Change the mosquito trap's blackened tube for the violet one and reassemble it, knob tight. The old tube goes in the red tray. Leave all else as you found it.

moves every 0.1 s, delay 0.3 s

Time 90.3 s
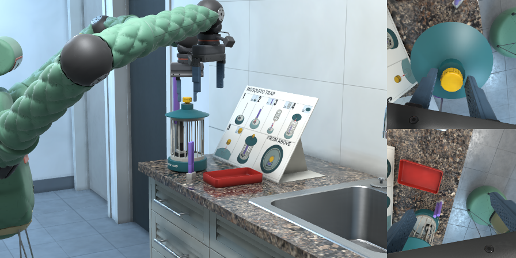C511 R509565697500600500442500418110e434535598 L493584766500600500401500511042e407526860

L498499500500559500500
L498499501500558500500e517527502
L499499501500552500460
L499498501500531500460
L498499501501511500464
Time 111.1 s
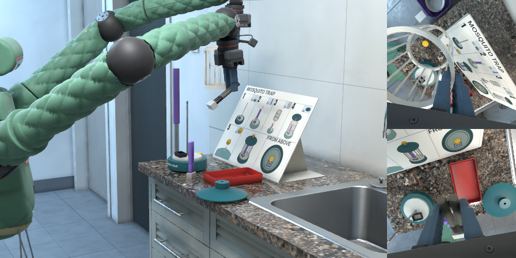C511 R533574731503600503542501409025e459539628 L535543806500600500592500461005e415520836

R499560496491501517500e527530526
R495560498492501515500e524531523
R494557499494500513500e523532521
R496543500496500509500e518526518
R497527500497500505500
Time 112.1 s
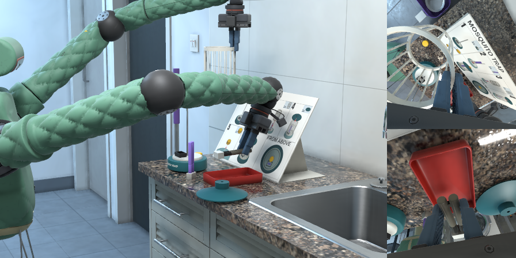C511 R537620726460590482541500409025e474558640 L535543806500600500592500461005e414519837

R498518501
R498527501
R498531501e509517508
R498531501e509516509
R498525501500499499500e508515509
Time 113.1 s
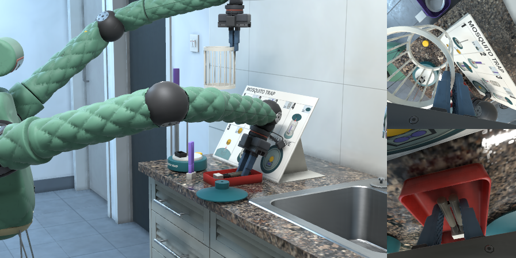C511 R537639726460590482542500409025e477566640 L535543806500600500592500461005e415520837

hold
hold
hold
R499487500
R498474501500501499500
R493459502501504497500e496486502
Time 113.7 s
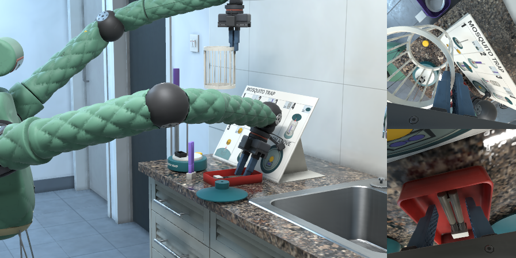C511 R536640726460590482542500409042e477567640 L535543806500600500592500461005e415520837

R486451504502509495500e491480494
R473450507503518491500e484477481
R460454510503525487510e478476471
R452459511502529484500e473474468
R452461511501531482500e471472473
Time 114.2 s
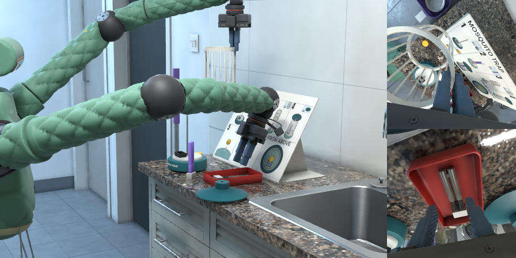C511 R534625727463592486536500407042e474560637 L535543806500600500592500461005e414519837

R451461511499533482500e469468479
R451464509497531483500e471466489
R450470509496528485500e474466496
R454482507496522489500e481472502
R470499505497514494500
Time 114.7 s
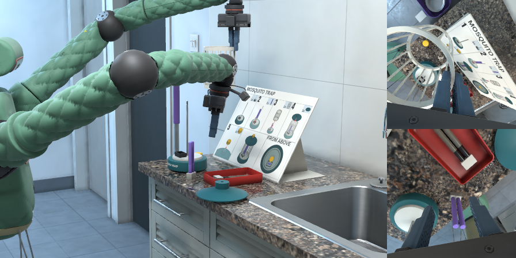C511 R511604732488599501484500401052e457543620 L535543806500600500592500461005e415520837

R488513502499506497500
R498513501500502500500
R499505500
hold
hold
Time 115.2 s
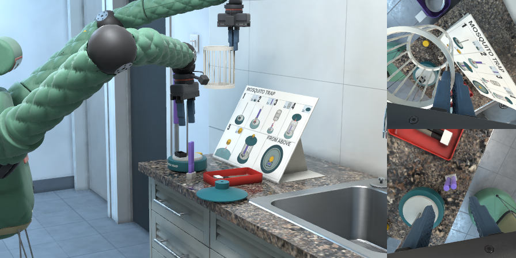C511 R493599735507600497452500412052e447531618 L535543806500600500592500461005e415520836

hold
hold
R504507498
R508517496
R507526497500499500500e511512504
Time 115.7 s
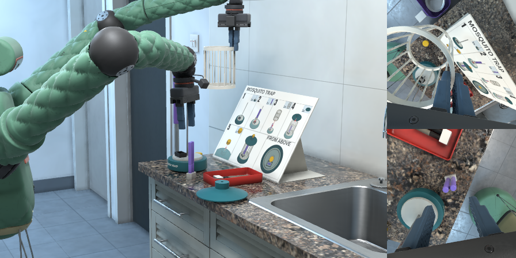C511 R493600734506600497452500413052e447531618 L535543806500600500592500461005e415520837

R504531498e512512505
R501524500
R499514501
R498506500
R498501500
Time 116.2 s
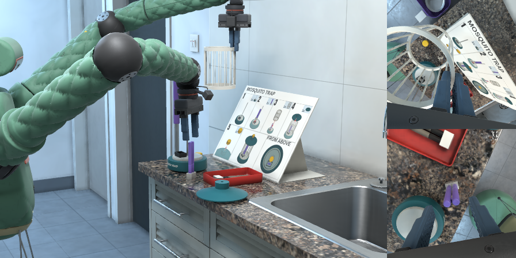C511 R496611733506600497452500412052e450535617 L535543806500600500592500461005e415520836

hold
R499499501500500500460
R499498501500500500460
R499498501500500499460
R498498501500500499461
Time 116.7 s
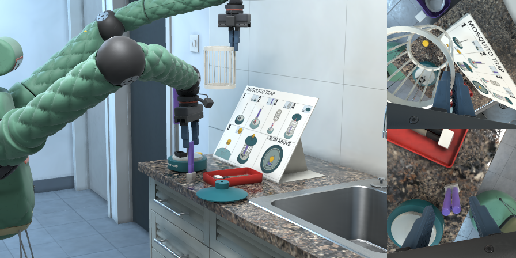C511 R496615733506600497452500412052e451537617 L535543806500600500592500461005e415520836

hold
hold
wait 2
R499488501500498500500
R498476504500494500500
R494464517500482500500e503492514
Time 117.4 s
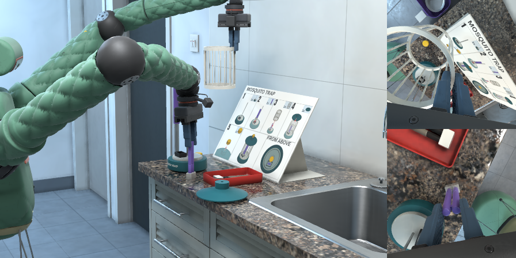C511 R496615733506600497452501412025e451537617 L535543806500600500592500461005e415520836

R489458532499469500500e508490525
R486459544499459500500e514493532
R484466550500455500500e519498536
R484477551500458500500e521501538
R485487547500463500500e521504538
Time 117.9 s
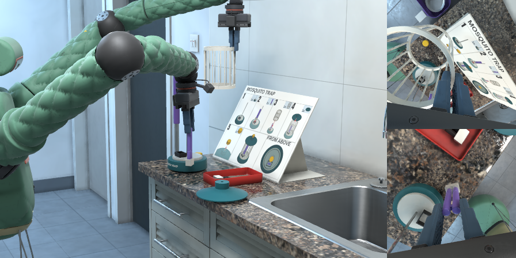C511 R494602739507600498476500403025e451533621 L535543805500600501592500461005e415520837

R489502530500477500500e517508525
R494511512501489500500e512510511
R498509502
R499503500
hold
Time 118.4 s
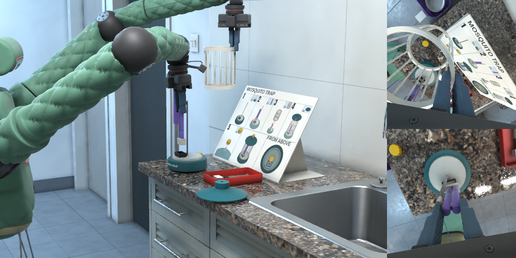C511 R487593762506600502542499409025e458532637 L535543806500600500592500461005e415520836

R498499501
hold
hold
R498504500500501500500
R498508501
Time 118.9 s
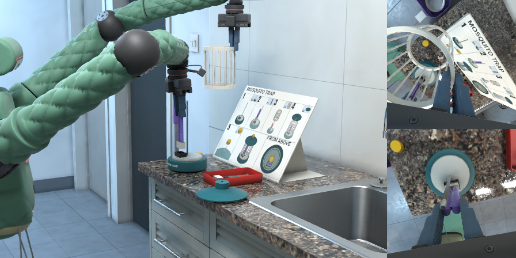C511 R487596763506600503545500411025e459533637 L535543806500600500592500461005e415520836

R498506501500501500500
hold
hold
hold
R499501502
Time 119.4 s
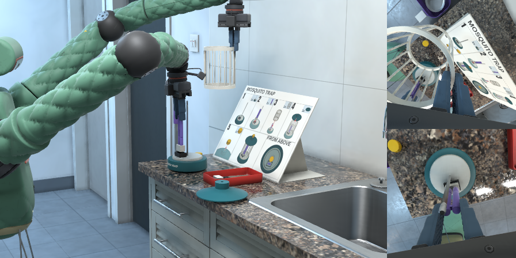C511 R487599763506600503544500410025e460534637 L535543806500600500592500461005e415520836

R499504502500499500500
R499504502
R498503501
R498501501
hold
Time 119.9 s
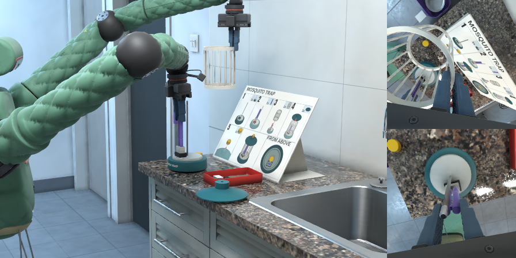C511 R487600763506600503544500410025e460534638 L535543806500600500592500461005e415520836

hold
R498500501
R499503501
R499505501
R498504501500500500517
R498502501
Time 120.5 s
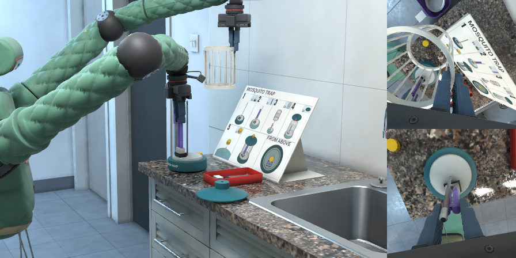C511 R487601763506600503544500410025e461535638 L535543806500600500592500461005e415520836

hold
hold
hold
hold
hold
hold
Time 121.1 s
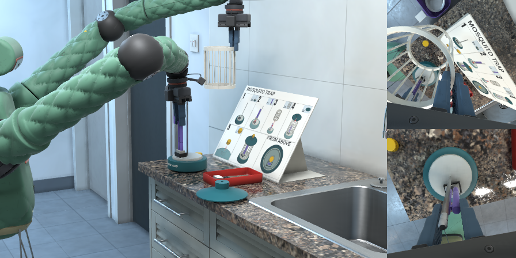C511 R487603763506600503544500410025e461536638 L535543806500600500592500461005e415520836

hold
hold
R498487500e500498504
R499474500500501500500e496493504
R499457500500504500500e493488505
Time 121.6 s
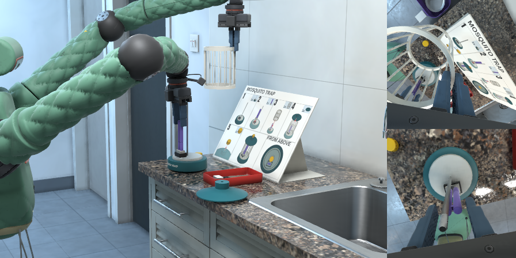C511 R487603763506600503544500410042e461536638 L535543806500600500592500461005e415520836

R500445498500507500500e491485504
R503440489500510500500e488484499
R507444478499512500500e487488492
R513453464499514501500e487494483
R517462454500515501500e487500475 L498499499
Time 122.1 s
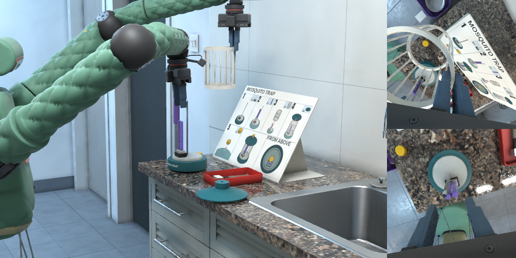C511 R487584762506600503538500407042e457530638 L535543806500600500592500461005e415520836

R521474447500516501500e488505470 L493498492
R521483444499517501500e490509470 L486496483
R521489442499518501500e490511470 L477493470
R521494443499518501522e491514471 L470493460
R522498442500519500500e492516471 L466492453
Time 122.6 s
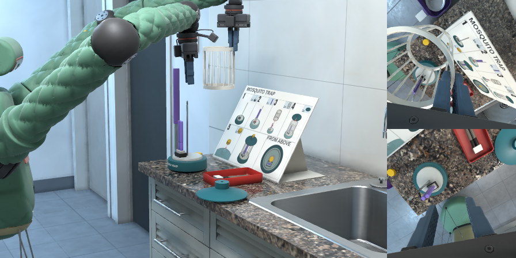C511 R497565740505600501511501401042e447526625 L534543803500600501592500461005e414519836

R522503443500519500500e493517473 L466492453
R522509443499519501500e494519474 L466493452
R522515444499519501500e495521475 L466495452
R520525449500519501500e496524475 L467500455
R517534455500518501500e498526477 L471507460
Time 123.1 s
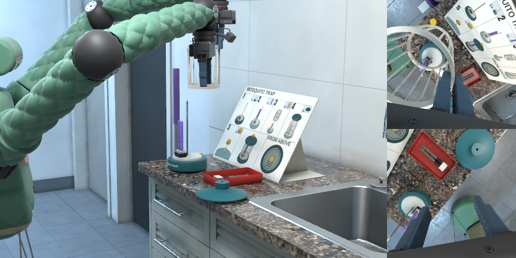C511 R509564708503600500477501403064e440533606 L518540780500600501592500461005e406510835

R512546466500517501500e501527481 L480513475
R507553479500516500500e503525485 L492515491
R504560491500515500500e506524489 L497510501
R500560498500513500500e507521493 L499503503
R498560501500512500500e509521496
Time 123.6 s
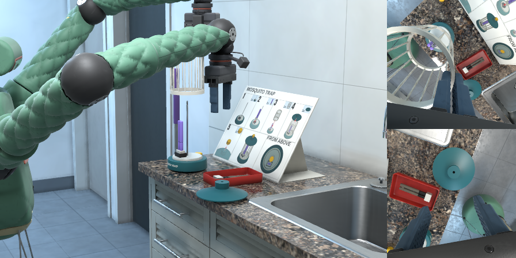C511 R518583685501600500447500415064e436545592 L505543760500600501592500461005e400504831

R497556500500510500500e510521497
R498544500500506500500e512523498
R499527500e511523498 L498498500
R499512501501501500500e509516500
R498502502
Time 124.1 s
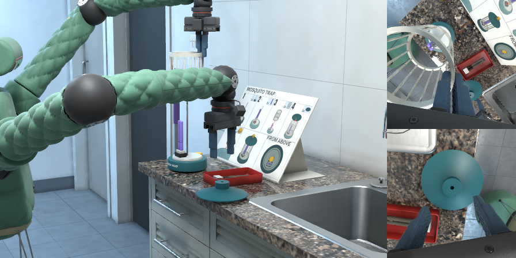C511 R519614683500600499430500429064e437556586 L505545761500600500592500461005e400505833

hold
hold
R499507499e507512501 L499508501
R499518498e509521499 L499520501
R499528498e508521499 L500535501
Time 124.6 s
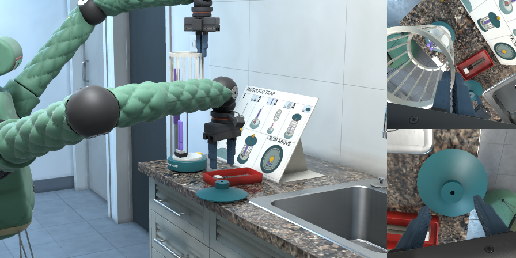C511 R519620683500600500429500430064e439562585 L505545761500600500592500461005e400504833

R499529500 L499545501
R499523500 L498550501
R498514501500500500460 L497549501
R498505500500500500460 L497550501e517515504
R498500500500500499460 L498548501e517515502
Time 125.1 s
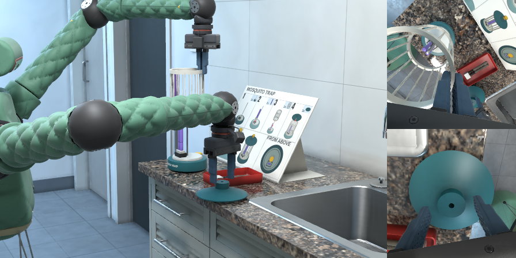C511 R519632682500600500429500430064e441570583 L506562761500600501592500461005e402508836

L499547501e518517501
R499499501500500500460 L499543501e518518500
R499499501500500500490 L499532501e515515499
R499499501500500500490 L498519501e512511498
R498499501500500500490 L498512500
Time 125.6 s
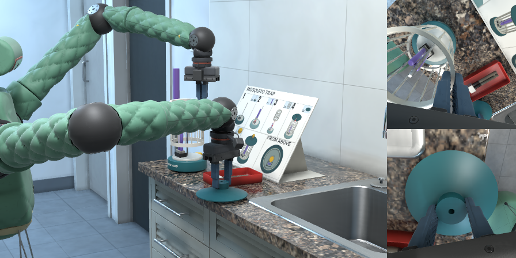C511 R519634682500600500428501430040e441571582 L505589761500600500592500461005e407513840

L498508500
L498504501
hold
hold
hold
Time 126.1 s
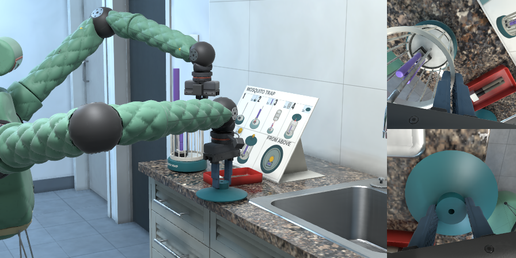C511 R519634683500600500428500430040e441571583 L505599761500600500592500461005e410517841

L499499501
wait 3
R499487500 L498499501500500500523
R499475500
R499462501e502489506
R498453502e502483509 L498498501
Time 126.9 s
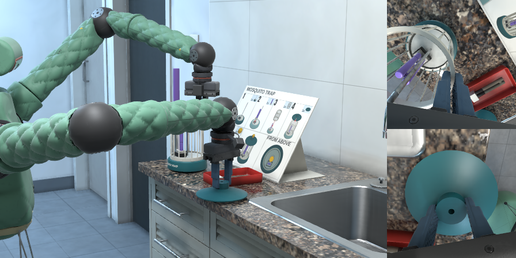C511 R519634682500600500428500430040e441571583 L505599761500600500592500461005e410517841

R496445507e503479512
R494441515e506477516 L499496501
R491442527e510472523 L499488501
R488450536 L498478504
R485456545 L497475518500499499500
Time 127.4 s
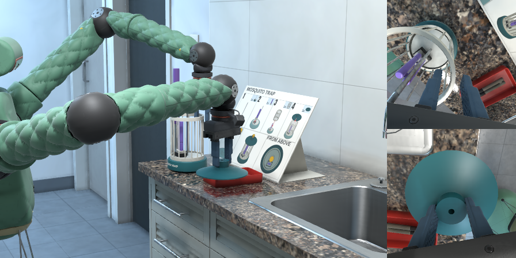C511 R519615683500600501428500430040e440565584 L505599761500600500592500461028e410517842

R483461550e517471536 L496478535500498499500
R482467554e516471538 L496494550499497500500
R482471556e516473540 L496510557499497500524
R481474558e517476543 L496522560500496500500
R481476557500500500500e516477544 L495527556501496500500
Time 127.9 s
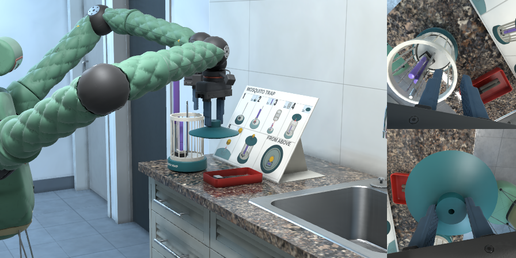C511 R513590703500600500428500430040e444549598 L505590768500600501593500463028e405514846

R481476556e514477546 L495535548501496500500
R481475556e513477548 L496543540500496500500e506529530
R481476556e512479549 L497550528500496500500e514538528
R481477558e511480552 L498552519500497500500
R482484556e511484551 L498542509500498500500
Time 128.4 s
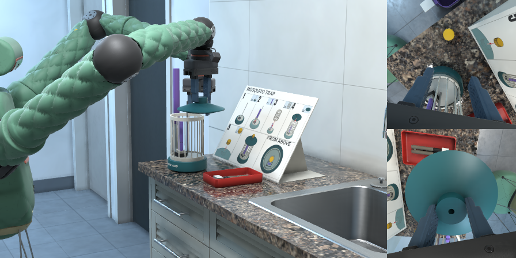C511 R503577733500600500428500430040e450534619 L503602797500600500595500469052e398520864

R483491550e510489547 L498525502
R487503533e510497533 L498511498
R493513514
R498511501 L500498499
R499504498 L500499499
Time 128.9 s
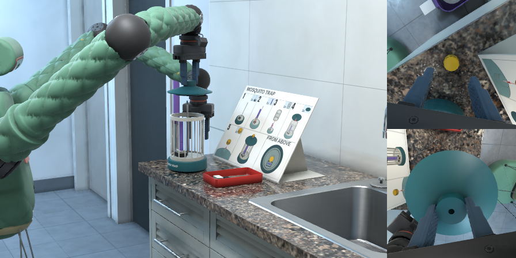C511 R494568762500600500428500430040e453523643 L502625806500600500597500474052e401532874

hold
R499498500
hold
hold
L499498499
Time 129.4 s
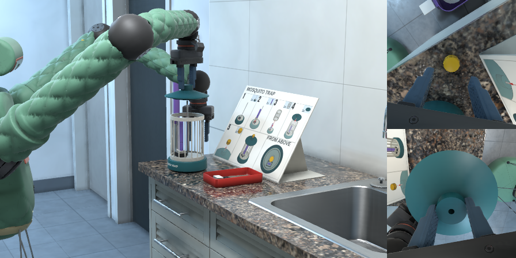C511 R493572766500600500429500430040e455524645 L503626806500600500596500474052e401532874

R499499499
hold
R499498499 L499499499
hold
hold
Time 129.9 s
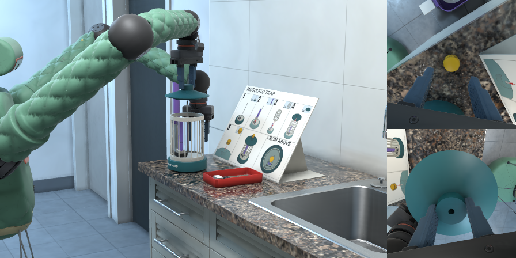C511 R493572766500600500429500430040e455524645 L502626806500600500596500474052e402532874

R499503501 L499508501
R499507501 L500518502
R499508501 L500528502e517530509
R499506500 L500530501e518535512
R499503500 L499526501
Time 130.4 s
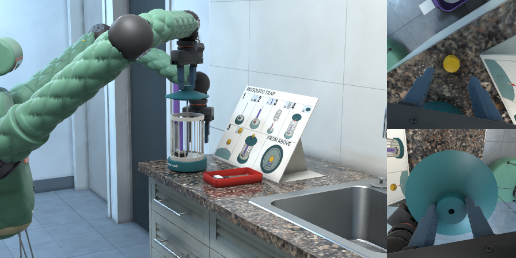C511 R493574766500600500429500430040e455524645 L503630806500600500596500474052e403534874

R498500500 L498515500
L497506500
L498500500
hold
L500499500500500500460
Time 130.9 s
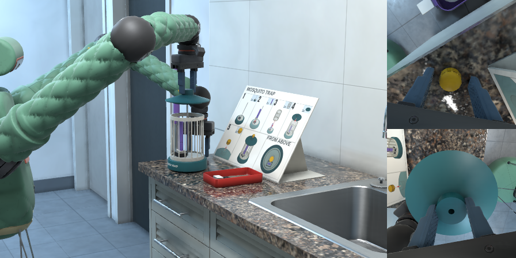C511 R493576766500600500429500430040e456525645 L503641806500600500596500474052e406542877

L500499500500500500460
L499498500500500500460
L498498500500500500460
L498498500500500500490
L499498500500500500490
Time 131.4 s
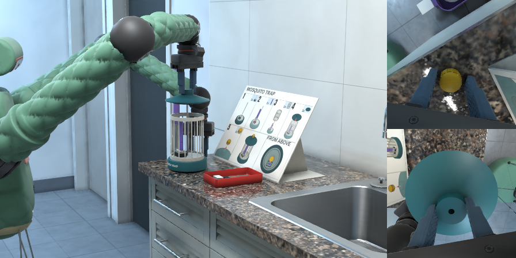C511 R493576766500600500428500430040e456525645 L503641806500600500596500474031e407542878

L499498500500500500490
L499499500
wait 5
R499507500 L499488500
R499516500 L499475500
R499523499e509510504 L499458499
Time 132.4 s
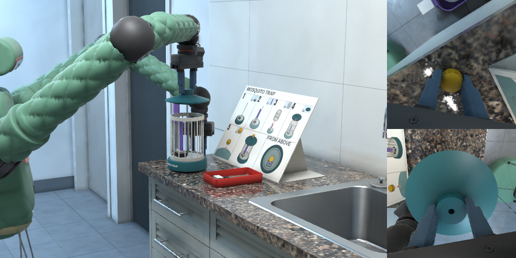C511 R493576766500600500428500430040e456525645 L503641806500600500596500474029e407542878

R498523500e509509504 L499450499
R498519500e509510505 L499454500
R499512500500500500520e508509505 L498469500
R499506500 L499486500
hold
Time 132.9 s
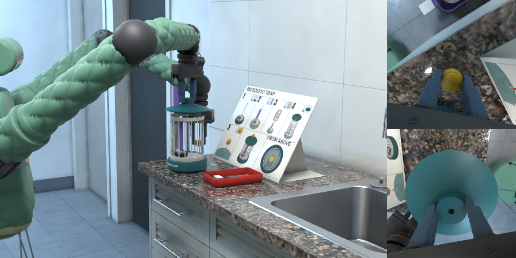C511 R493585766500600500428500430040e458527644 L503627806500600500596500474029e403537877

hold
hold
hold
hold
hold
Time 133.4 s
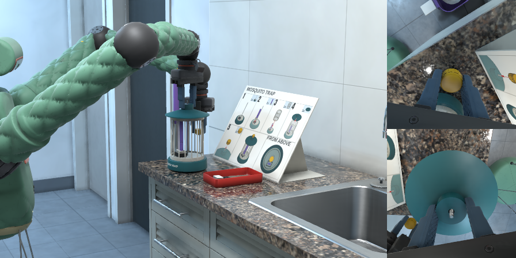C511 R493589766500600500428500430050e458529644 L503619806500600500596500474029e401534877

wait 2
R499488500
R499478498 L499497499
R496468488 L498487498
R492463475e489494483 L497475496500498500500
R488469458e486498468 L496459489500496500500
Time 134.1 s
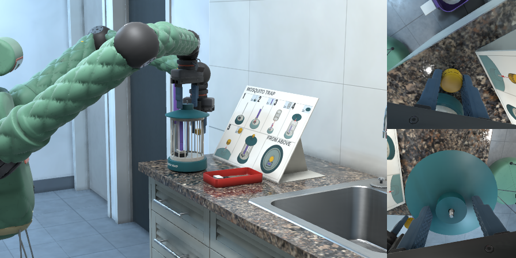C511 R493587766500600500428500430060e458528644 L503619806500600500596500474029e401534877

R486481446e485507457 L494448480501495500500
R485489441e485513452 L492444471501495500500
R486491441e484516453 L491448465500494500500
R486492443e484517455 L490451463500493500500
R486492443e482520454 L489452461500492500500
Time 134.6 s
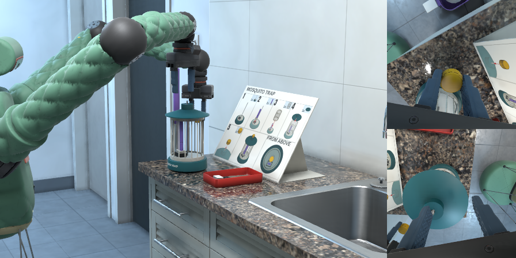C511 R488573747500600500428500430060e448528623 L501601800500600500598500479029e397525871

R485491444e481521456 L488452461500493500500
R484490444e480523458 L487454461499493500500
R485491446e480524461 L488458460499494500500
R487492450e481523466 L489466463500495500500
R490494462 L493488475
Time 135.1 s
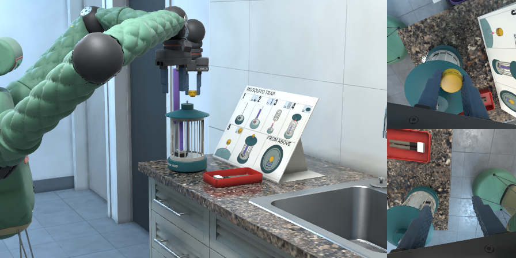C511 R482569719500600501429501430060e439536602 L497578782500600501600500491029e396514859

R493495477 L496507490
R497497492 L499511501
R498498500 L499504503499499500500
hold
hold
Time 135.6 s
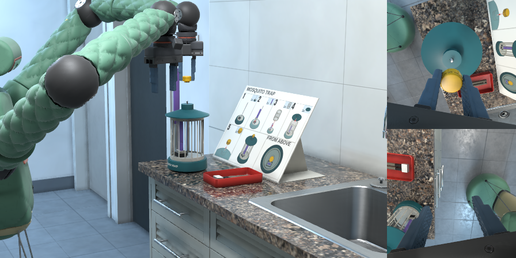C511 R476566695500600501428501430060e429546585 L493567765500600501600500498029e395508848

hold
hold
L499506502
L499513502
L499519502
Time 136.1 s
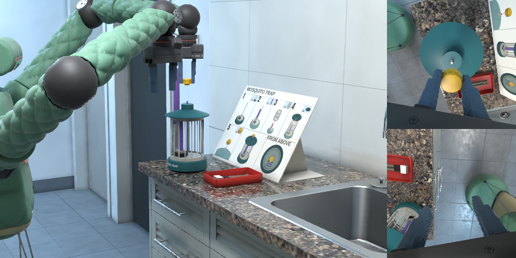C511 R476566695500600500428500430060e428547584 L493568765500600500600500499029e396508848

L498521501
L498519500
L498514500
L498507500
hold
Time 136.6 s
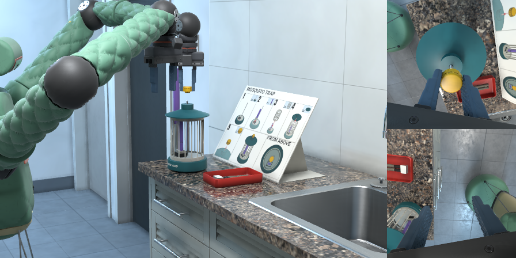C511 R476566695500600500428500430060e428546585 L493576766500600500600500499029e397510850

L498498501
hold
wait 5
L498501502
L499503503
L499504502
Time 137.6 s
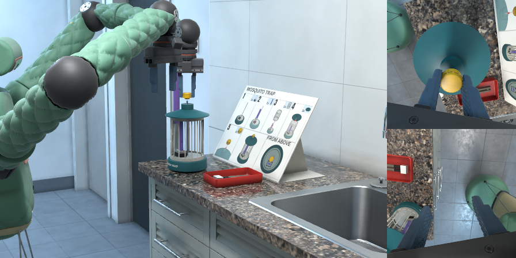C511 R476566695500600500428500430060e428546584 L493580766500600500600500499029e398511850

L498503501
hold
hold
L498498500
L498494500
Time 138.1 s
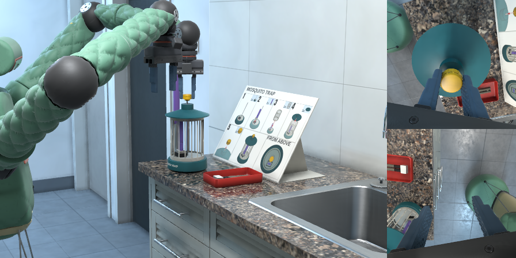C511 R476566695500600500428500430060e428546585 L493581766500600500600500499029e398512851

L498494500
hold
hold
hold
L499500501
L499502501
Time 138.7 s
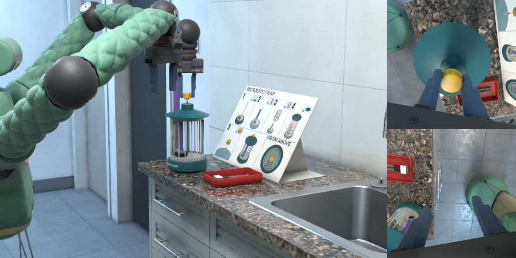C511 R476566695500600500428500430060e428546584 L493580766500600500600500499029e398511851

L499504501
L499503501
hold
hold
hold
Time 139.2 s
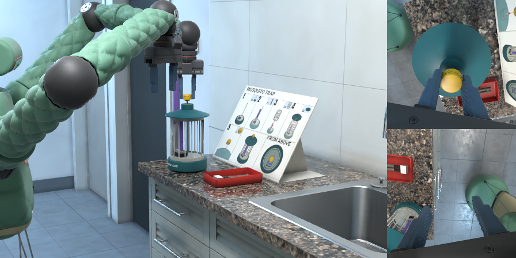C511 R476566695500600500428500430060e428546584 L493582766500600500600500499029e399512851

L498502501e506502495
L498505501500504500500
L499504501500525500500
L499501501500548500500
L499500501500559500500e523531516
L499500501500560500500
